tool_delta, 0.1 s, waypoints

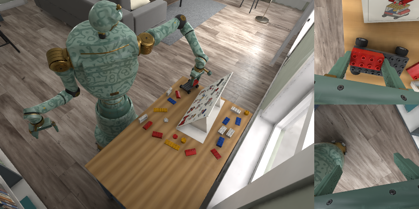R -650 1060 590, 0 100 -1, -89 0 -45, 110. L 342 944 1005, 0 100 1, -74 0 -68, 62. Base. Camera 1741, 4 78 63, 100 -6 0

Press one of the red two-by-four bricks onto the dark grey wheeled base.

R500500500501500498500 L500500500499500500490 B500500499
